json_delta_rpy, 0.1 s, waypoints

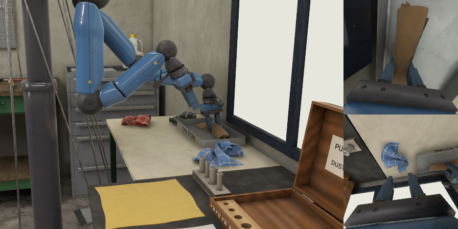R 429 -240 1013, 47 0 -88, 0 100 0, 40. L 648 76 830, 19 0 -98, -98 0 -19, 34. Base. Camera -31 -1522 1289, 27 93 -23, 96 -28 1

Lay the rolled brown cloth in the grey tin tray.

{"right": {"position": {"x": -0.5, "y": 0.4, "z": -0.3}}, "left": {"position": {"x": 9.4, "y": 0.6, "z": -0.9}, "rotation": {"roll": 0.0, "pitch": -0.2, "yaw": 0.0}, "grip": 0.26}, "base": {"forward": 0.1, "left": 0.0, "turn_left": 0.0}}
